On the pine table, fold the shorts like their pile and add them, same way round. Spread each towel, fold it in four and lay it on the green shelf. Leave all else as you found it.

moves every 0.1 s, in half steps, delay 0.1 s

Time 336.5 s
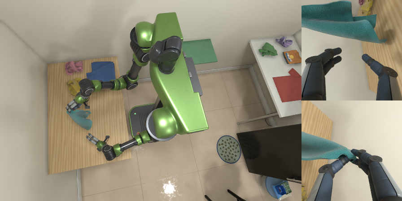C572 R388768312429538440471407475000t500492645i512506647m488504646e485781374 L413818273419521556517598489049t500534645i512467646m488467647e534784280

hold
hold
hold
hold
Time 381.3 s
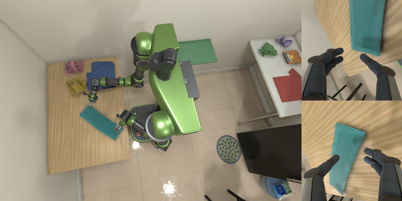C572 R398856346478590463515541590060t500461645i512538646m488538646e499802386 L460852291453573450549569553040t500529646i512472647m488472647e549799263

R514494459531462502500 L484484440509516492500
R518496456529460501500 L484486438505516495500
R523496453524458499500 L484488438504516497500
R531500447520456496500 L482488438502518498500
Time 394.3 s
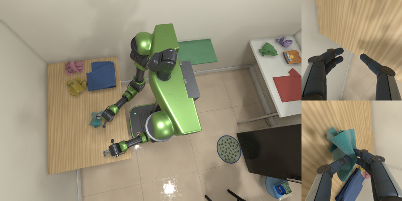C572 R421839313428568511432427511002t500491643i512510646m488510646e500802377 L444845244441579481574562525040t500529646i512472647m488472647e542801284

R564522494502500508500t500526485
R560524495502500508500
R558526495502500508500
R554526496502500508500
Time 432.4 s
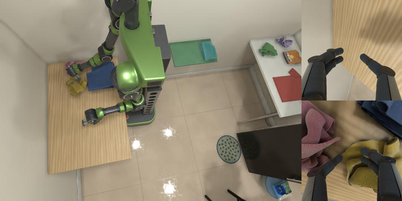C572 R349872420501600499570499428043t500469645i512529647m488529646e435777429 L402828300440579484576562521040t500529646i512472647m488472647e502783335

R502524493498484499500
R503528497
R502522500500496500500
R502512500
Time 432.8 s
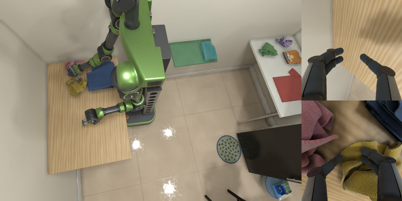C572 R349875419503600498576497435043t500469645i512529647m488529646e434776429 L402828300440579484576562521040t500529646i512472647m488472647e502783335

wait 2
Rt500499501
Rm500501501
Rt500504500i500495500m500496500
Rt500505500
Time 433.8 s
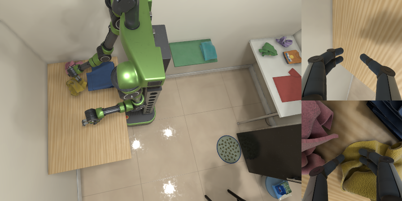C572 R349876419502600498576497435033t500474645i512524647m488524646e433776428 L402828300440579484576562521040t500529646i512472647m488472647e502783335

Rt500504500i500495500m500495500
Rt500504500i500495500m500495500
Rt500504500i500495500m500495500
Rt500504500i500495500m500495500
Rt500504500i500495500m500495500
Rt500504500i500495500m500495500
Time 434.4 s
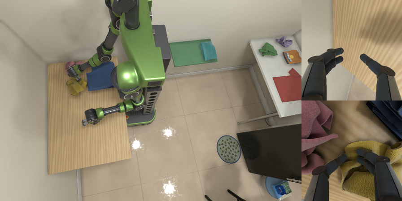C572 R349876419503600498576497435023t500479645i512519647m488519646e433776428 L402828300440579484576562521040t500529646i512472647m488472647e502783335

Rt500504500i500495500m500495500
Rt500504500i500494500m500495500
Rt500504500m500495500
Rt500504500i500493499m500495500
Rt500505500i500498499m500495500
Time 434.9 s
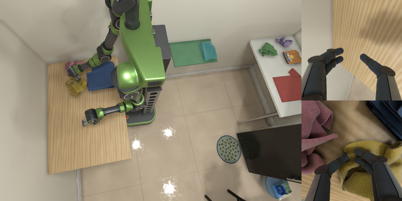C572 R349876419503600498576497435013t500484645i512515647m488513647e433776428 L402828300440579484576562521040t500529646i512472647m488472647e502783335

Rt500503500m500495500
Rt500500499m500494500
Rt500499500m500494500
Rm500494500
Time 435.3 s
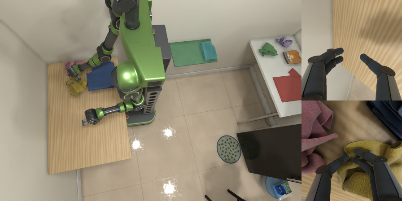C572 R349876419503600498576497435009t500485646i512515647m488508647e433776428 L402828300440579484576562521040t500529646i512472647m488472647e502783335

Ri500499500m500494500
Rt500506498i500495499m500495498
Rt500519491i500485494m500486492
Rt500529484i500477489m500479487
Rt500528483i500477488m500478486
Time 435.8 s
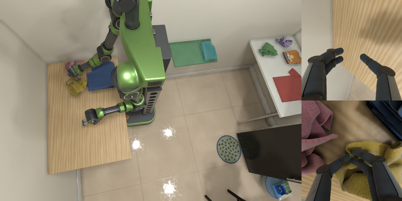C572 R349876419503600498576497435000t500488644i512510646m488502646e433776428 L402828300440579484576562521040t500529646i512472647m488472647e502783335

Rt500523486i500482491m500479488
hold
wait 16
R502490501500504498500
R502476500498506499500
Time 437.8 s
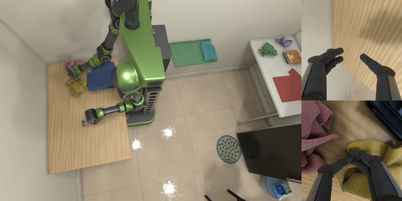C572 R349876419503600498576497435000t500494641i512505644m488500645e433776428 L402828300440579484576562521040t500529646i512472647m488472647e502783335

R501462498498510499500
R501452496498512499500t500518489i500485491m500481488
R501446496497512497500
R501446496497512497500i500485492m500482489
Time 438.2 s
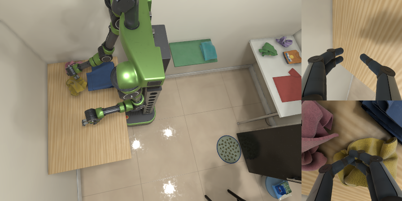C572 R349872418503600497573495432000t500498640i512502643m488497644e435777429 L402828300440579484576562521040t500529646i512472647m488472647e502783335

R499450496497510497500m500482489
R500456498498510499500
R500468498
Rm500484489
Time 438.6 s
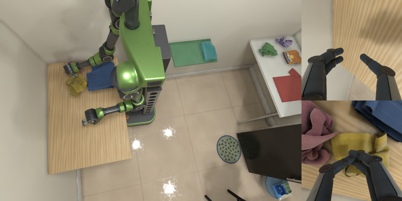C572 R349863418505600495569493427000t500499639i512501643m488497644e437778429 L402828300440579484576562521040t500529646i512472647m488472647e502783335

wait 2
Rt500515491i500487493m500486491
Rt500509495i500492496m500490494
R502496501500506502500t500506496i500495497m500494496
R505490505501516506500t500495501i500506501m500506500
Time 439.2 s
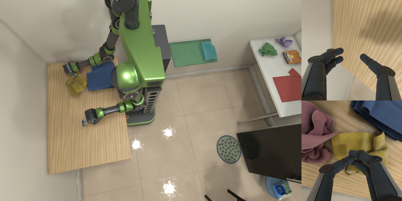C572 R349861417505600494568493427000t500499639i512501643m488497644e438778430 L402828300440579484576562521040t500529646i512472647m488472647e502783335

R506486507502526508500t500482504i500517503m500520503
R508482508503534512500t500477505i500520504m500521503
R508480508501538514500i500516503m500521504
R509480510501542514500t500491502m500512501
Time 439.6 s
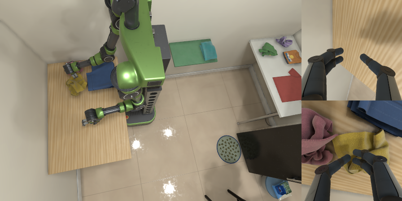C572 R349860418500600495559496420012t500485643i512515646m488512646e439778430 L402828300440579484576562521040t500529646i512472647m488472647e502783335

R509480510502544516500i500503500m500506500
R509482512502544516500m500502500
R509484512502546516500
R510486514502546516500t500501501m500499500
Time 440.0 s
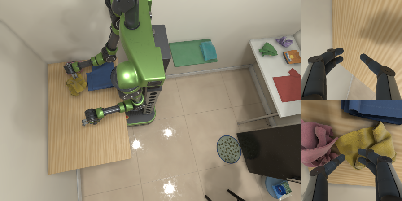C572 R350857420491600497539501408030t500476645i512523647m488523647e442779430 L402828300440579484576562521040t500529646i512472647m488472647e502783335

R512488514502548516500i500499500
R512492514504548517500
R512496514504550517500t500501500
R510498514504550517500
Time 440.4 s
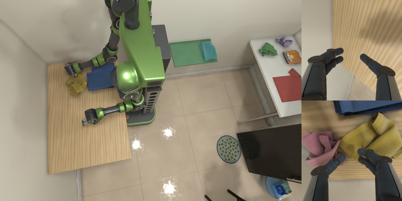C572 R351855422482598502513504401029t500476646i512522647m488523647e444780430 L402828300440579484576562521040t500529646i512472647m488472647e502783335

R510500516502550516500
R510500516502548516500
R510502516502548516500
R510502516502548518500
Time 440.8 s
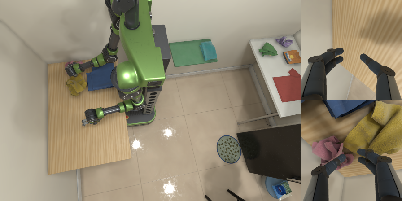C572 R352855424475596509489506401028t500477646i512522647m488523647e443780429 L402828300440579484576562521040t500529646i512472647m488472647e502783335

R510504516502546518500
R510506516502544516500
R508508517502542516500
R508508517501542514500
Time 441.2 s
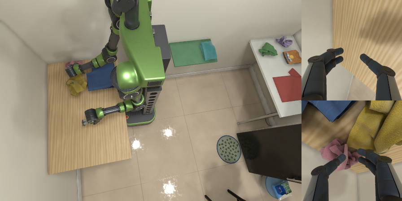C572 R354856427469593517463505407028t500477646i512522647m488523647e443779429 L402828300440579484576562521040t500529646i512472647m488472647e502783335

R508510517501540514500
R508510515503538512500
R507510513502530510500
hold
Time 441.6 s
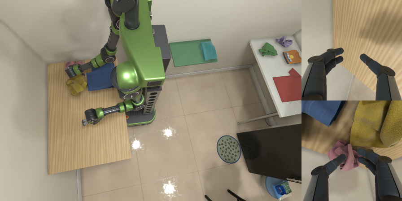C572 R354857429466590525443501418028t500477646i512522647m488523647e440779428 L402828300440579484576562521040t500529646i512472647m488472647e502783335

hold
hold
hold
hold
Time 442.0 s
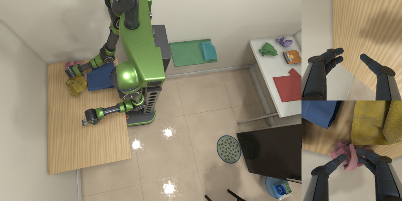C572 R355858431466589530434500425028t500477646i512522647m488523647e439778428 L402828300440579484576562521040t500529646i512472647m488472647e502783335

R499508504
R496518507
R490528511
R488534511
R486536512
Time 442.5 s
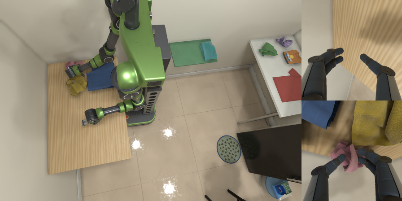C572 R354861432466589530434500425028t500477646i512522647m488523647e437777427 L402828300440579484576562521040t500529646i512472647m488472647e502783335

R487536514
R489534513
R491530513
R494520508
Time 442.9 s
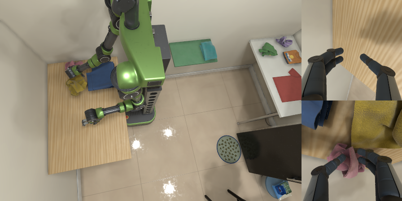C572 R352867434466589530434500424028t500477646i512522647m488523647e431775426 L402828300440579484576562521040t500529646i512472647m488472647e502783335

hold
hold
hold
hold
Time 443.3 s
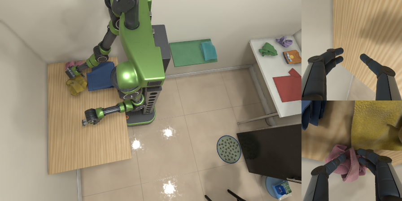C572 R351869434466589530434500425028t500477646i512522647m488523647e428773426 L402828300440579484576562521040t500529646i512472647m488472647e503783335

Rt500504500i500495500m500495500
Rt500505500m500494500
Rt500505500i500495500m500494500
Rt500505500i500495500m500494500
Rt500505500i500495500m500494500
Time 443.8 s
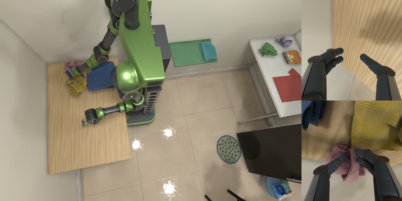C572 R351869434466589530434500425018t500482646i512517647m488517647e428773426 L402828300440579484576562521040t500529646i512472647m488472647e503783335

Rt500505500i500495500m500494500
Rt500505500i500494500m500494500
Rt500505500i500494500m500494500
Rt500505500i500494500m500494500
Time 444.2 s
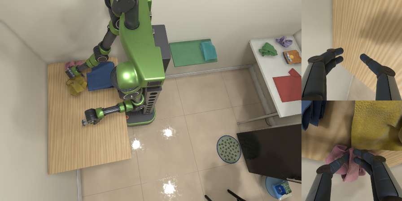C572 R351869434466589530434500425006t500488646i512511647m488510647e428773426 L402828300440579484576562521040t500529646i512472647m488472647e503783335

Rt500505500i500494500m500493499
Rt500506500i500494500m500493499
Rt500504499i500493499m500493499
Rt500508497i500492497m500492497
Rt500521489i500482491m500482491
Rt500532480i500474485m500474485
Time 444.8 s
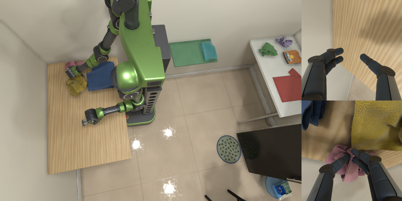C572 R351869434466589530434500425000t500489647i512507648m488506649e428773426 L402828300440579484576562521040t500529646i512472647m488472647e503783335

Rt500534477i500472483m500472483
Rt500533478i500473484
Rt500532479i500474485
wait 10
R499476502490500502500
R497454505481496505500
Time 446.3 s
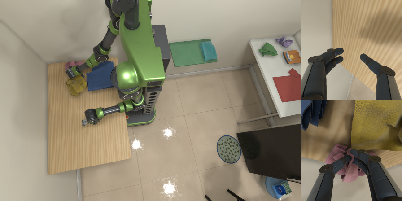C572 R351869434466589530434500425000t500493645i512504647m488505647e428773426 L402828300440579484576562521040t500529646i512472647m488472647e503783335

R496434507473494507500
R494426508469492510500
R494422508467494510500
R491424506466494512500
